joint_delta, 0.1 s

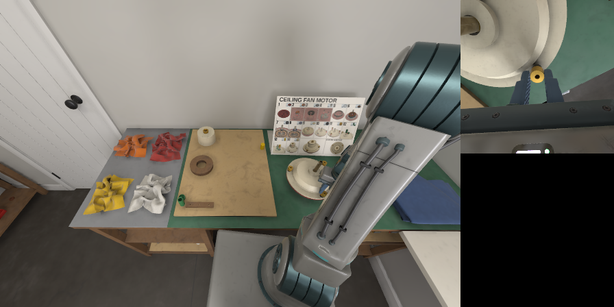R joints 17 19 -18 134 13 28 -22, 356 -191 92, 0 0 -100, -39 -92 0, 21. Torso joints 530. Base. Camera 0 158 717, 64 7 -77, 10 -99 0

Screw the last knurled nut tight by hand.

R500500500500500500500515 B500500500
